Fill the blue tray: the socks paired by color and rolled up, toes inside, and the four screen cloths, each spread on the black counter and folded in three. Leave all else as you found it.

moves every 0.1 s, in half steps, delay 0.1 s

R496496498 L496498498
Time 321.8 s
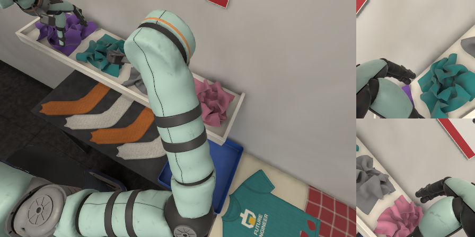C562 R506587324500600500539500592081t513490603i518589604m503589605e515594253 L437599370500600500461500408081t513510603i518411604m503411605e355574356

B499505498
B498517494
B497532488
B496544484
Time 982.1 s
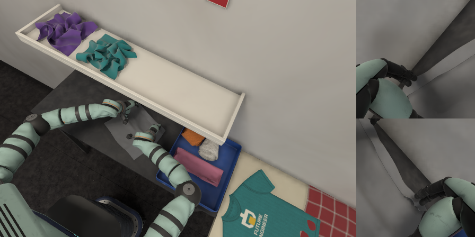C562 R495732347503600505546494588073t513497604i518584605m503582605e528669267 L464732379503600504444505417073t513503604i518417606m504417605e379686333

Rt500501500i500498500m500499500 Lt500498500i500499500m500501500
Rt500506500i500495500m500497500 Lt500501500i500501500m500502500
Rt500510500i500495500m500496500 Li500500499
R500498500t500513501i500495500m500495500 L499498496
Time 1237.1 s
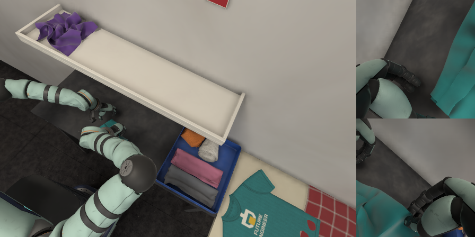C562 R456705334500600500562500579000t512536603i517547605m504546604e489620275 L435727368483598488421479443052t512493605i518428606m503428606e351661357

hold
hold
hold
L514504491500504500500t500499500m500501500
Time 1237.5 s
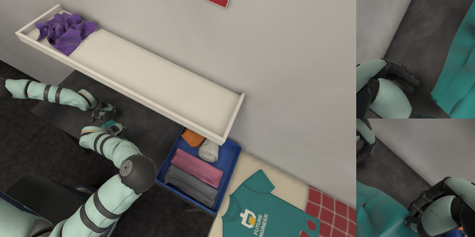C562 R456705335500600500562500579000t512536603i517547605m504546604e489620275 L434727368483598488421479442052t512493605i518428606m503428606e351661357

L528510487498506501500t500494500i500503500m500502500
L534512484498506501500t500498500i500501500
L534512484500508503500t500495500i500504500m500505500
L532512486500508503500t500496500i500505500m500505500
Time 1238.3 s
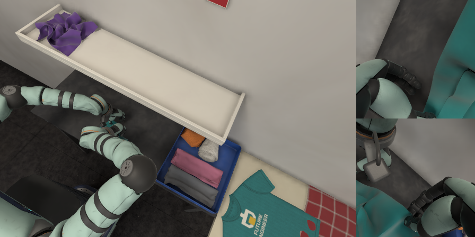C562 R456705334500600500562500579000t512536603i517547605m504546604e489620275 L446733363481598489416478450038t513486605i518435606m503435606e363666353

L503514497504502492500t500497500i500503500m500502500
L503514497506500492500t501492499i500506500m500503500
L502514496505500493500t500498500i500501500m500501500
L500506497502502496500t500501500
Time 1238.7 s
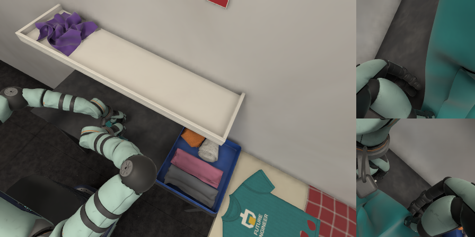C562 R456705335500600500562500579000t512536603i517547605m504546604e489620275 L447736363486599492415484450033t513483605i518438605m503437605e362668353

L499500498
hold
Li500498500
Lt500499500i500499500
L496498498t500495500i500503500m500502500
L495498497t500491498i500506499m500503499
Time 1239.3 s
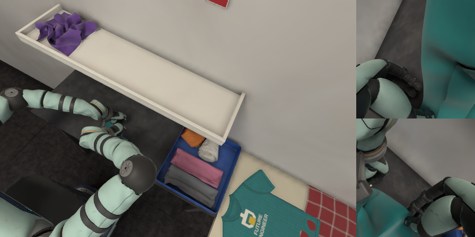C562 R456705335500600500562500579000t512536603i517547605m504546604e489620275 L448738363488599493414486451032t513483605i518439605m503438605e361669353

L495500497500500503500t501485497i499510498m500505499
L495498497t501486497i499509498m500506499
L493496495t501488497i499508498m500505499
L493496495t500494498i500505499m500504499
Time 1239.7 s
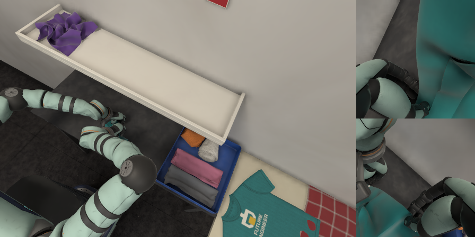C562 R456705335500600500562500579000t512536603i517547605m504546604e489620275 L447738363486599493414485451009t514468602i517449603m503444604e361669353

L495498497t501492497i500506498m500505499
L495498497498498501500i500506499m500505499
L493498495t501494498
L493496495500500497500t500494498i500506499m500503500
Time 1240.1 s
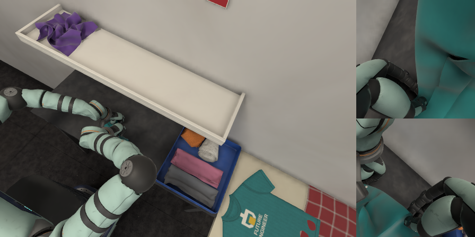C562 R456705335500600500562500579000t512536603i517547605m504546604e489620275 L446738362486599492415484450002t514465601i517452603m503449603e361669353

L493496495502502496500t500493498i500506498m500503500
L495496497502500496500t500492498i500507498m500503500
L496496495t501491497m500503499
L496496495502500499500i500508498
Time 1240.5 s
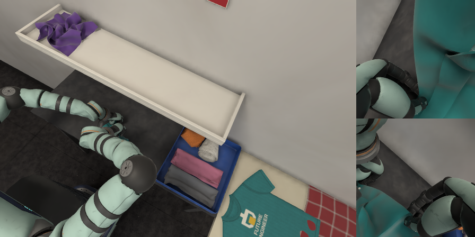C562 R456705335500600500562500579000t512536603i517547605m504546604e489620275 L445738362489599493414486450000t514464602i518452604m503451604e359669354

Lt500490496i499509497m500504499
L496498498502500499500
hold
Lt501489496i500509497
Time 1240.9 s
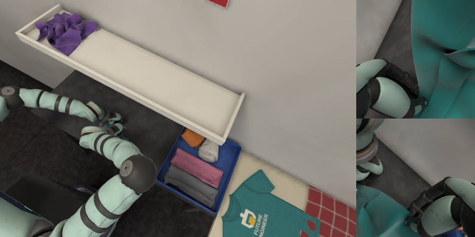C562 R456705335500600500562500579000t512536603i517547605m504546604e489620275 L445738362489599494414488450000t514464602i517453604m503452604e358669354

Lm501504499
Li500510496
hold
Lt500488495i499511496m500504498
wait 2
R500498500502496499500 L487484500502496499500
R500500503502494499500 L474472503502492496500
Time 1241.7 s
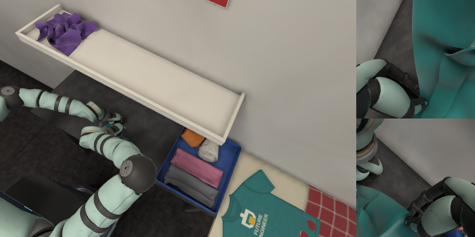C562 R456705335500600500561500579000t512536603i517547605m504546604e489620275 L444738362489599494414488450000t514465602i516453605m504453604e358669354

R500500503500492500500 L470468504502492496500t501487495m500504499
R500500503500492500500 L470468504502492496500
R500500503500494500500 L471468506503490497500
R500500503500494500500 L470468504503490497500i500512495m500504498
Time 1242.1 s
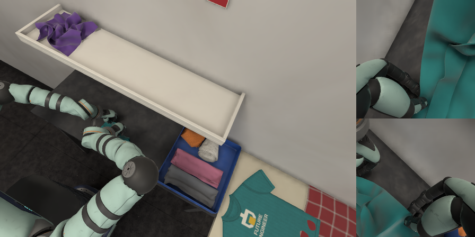C562 R457706336501600500556500583000t512536603i517547605m504546604e490622274 L438730363493600495418492443000t514464603i516453605m503454604e349664357

R501500502500494500500 L471468503502492496500t501487494
R501502502500492500500 L471468503502492496500
R501502504500492500500 L473468499503488497500
R501500504500492500500 L476470497502488499500
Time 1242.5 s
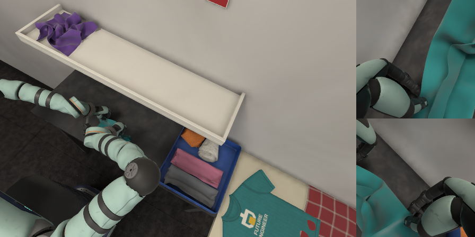C562 R457707337501600500552500585000t512536603i517547605m504546604e491623274 L432725364496600497422495438000t513464603i516453605m503454604e344662359

R503502503500492500500 L476470494502488499500
R503502503500490500500 L478470492502486499500
R501502504501490502500 L478470492502488499500e488476502
R502502506503492500500 L476470494502488499500
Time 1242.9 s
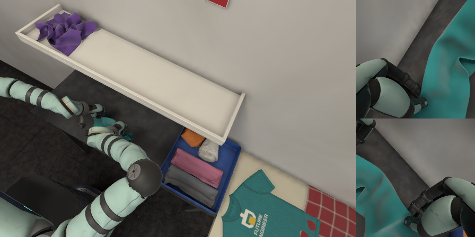C562 R458708338500600500546500589000t512536603i517547605m504546604e493625273 L427718363499600498429498430000t513464603i516453605m503454604e339656359

R502502506502492499500 L475470492502488499500
R501502504500490500500 L476470494502486499500
R501502504500490500500 L476470494502486499500
R503500503500492500500 L478472492502488499500
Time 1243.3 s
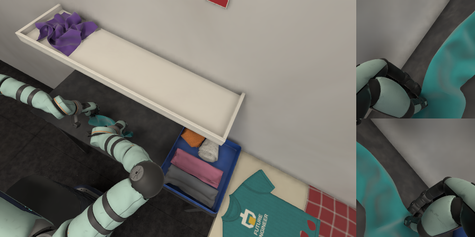C562 R458709340500600500540500592000t512536603i517547605m504545604e494626272 L422712362500600499435500424000t513464603i516453605m503454604e336652359

R501500502 L488482495
R500498500500498500500
L499498498
hold
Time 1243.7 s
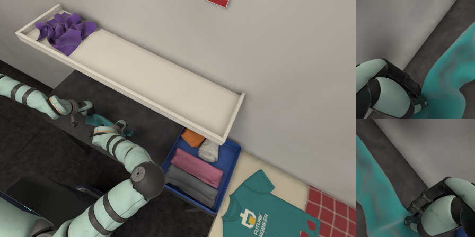C562 R459710340500600500537500593000t512536603i517547605m504545604e495627272 L420710362500600500438500421000t513464603i516453605m503454604e334650359

hold
hold
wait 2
R499496496 L500494497
R501484489 L501484489500498500500
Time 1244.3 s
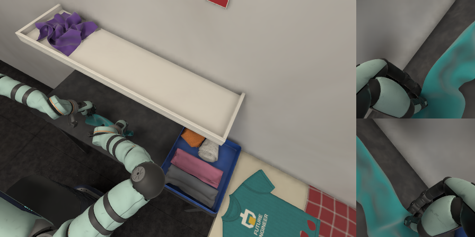C562 R459710340500600500537500593000t512536603i517547605m504545604e495627272 L420710362500600500438500421000t513464603i516453605m503454604e334650359

R505472481e503480482 L500472482500496500500
R506468476e502474477 L501466476501494502500
R505468475e505478475 L502466475
R506468476e508482472 L502468477500496500500
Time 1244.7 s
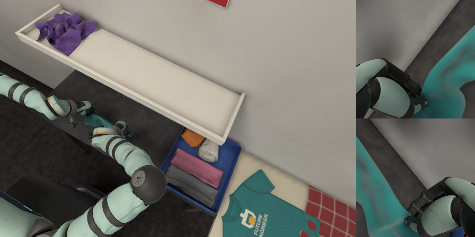C562 R460705337500600500537500593000t512536603i517547605m504545604e495623268 L420705358500600500441500420000t513464603i516453605m503454604e335646359

R505466478e508484472 L502468480500494500500
R505468478 L500468479
R506470479 L500468479500496500500
R503480485 L501480486
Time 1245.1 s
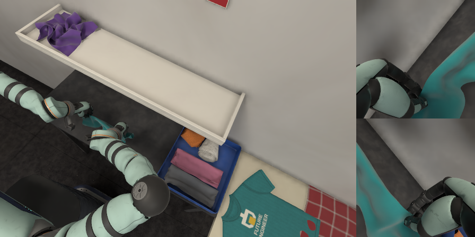C562 R462698332500600500537500593000t512536603i517547605m504545604e497618260 L421698353500600500443500417000t513464603i516453605m503454604e338639358

L500492494
hold
hold
hold
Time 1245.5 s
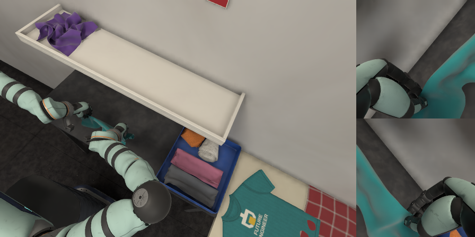C562 R462696330500600500537500593000t512536603i517547605m504545604e498618259 L421697352500600500444500417000t513464603i516453605m503454604e339639358

L497496497
hold
hold
hold
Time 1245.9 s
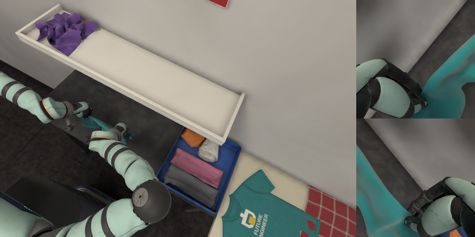C562 R462696330500600500537500593000t512536603i517547605m504545604e498618259 L421696352500600500444500417000t513464603i516453605m503454604e339639358

B500499500
B500493500
B499484500
B499475500
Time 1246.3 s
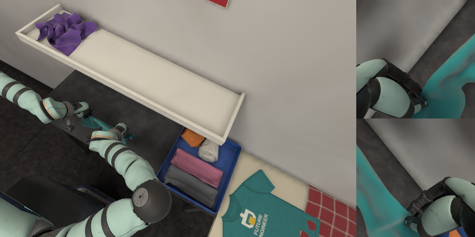C562 R463696330501600500537500593000t512536603i517547605m504545604e499618258 L422697352500600500444500417000t513464603i516453605m503454604e340639357

B499468500
B499460500
B498452500
B498447500
